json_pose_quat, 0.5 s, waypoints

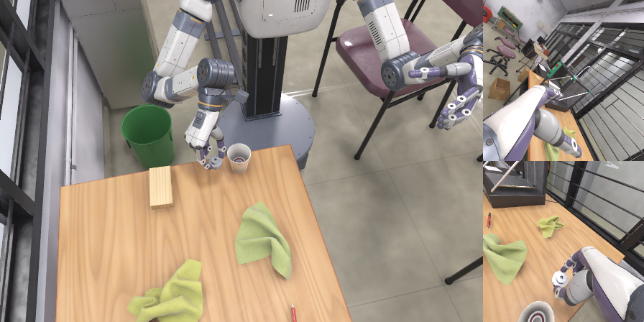R 516 -301 862, 30 21 -93, 57 -82 0, 18, tips 15 24 124, 16 68 125, 6 45 63, -10 42 56, -22 42 51. L 635 122 1143, 4 -99 -10, -100 -3 -7, 96, tips 15 12 123, 21 -106 124, 4 -106 125, -13 -107 122, -28 -104 102. Base. Camera 1059 -343 1712, -52 11 -85, 21 98 -1
{"right": {"position": [0.516, -0.301, 0.862], "rotation": [0.054, -0.937, -0.296, -0.175], "gripper": 0.018, "thumb": [0.015, 0.024, 0.124], "index": [0.016, 0.068, 0.125], "middle": [0.006, 0.045, 0.063], "ring": [-0.010, 0.042, 0.056], "little": [-0.022, 0.042, 0.051]}, "left": {"position": [0.635, 0.122, 1.143], "rotation": [0.448, 0.515, -0.533, 0.500], "gripper": 0.096, "thumb": [0.015, 0.012, 0.123], "index": [0.021, -0.106, 0.124], "middle": [0.004, -0.106, 0.125], "ring": [-0.013, -0.107, 0.122], "little": [-0.028, -0.104, 0.102]}, "base": [0.000, 0.000, 0.000]}

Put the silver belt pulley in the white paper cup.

{"right": {"position": [0.485, -0.235, 0.850], "rotation": [0.066, -0.922, -0.340, -0.170], "gripper": 0.003, "thumb": [0.016, 0.036, 0.121], "index": [0.017, 0.056, 0.122], "middle": [0.006, 0.046, 0.063], "ring": [-0.011, 0.043, 0.056]}, "left": {"position": [0.636, 0.122, 1.144]}}
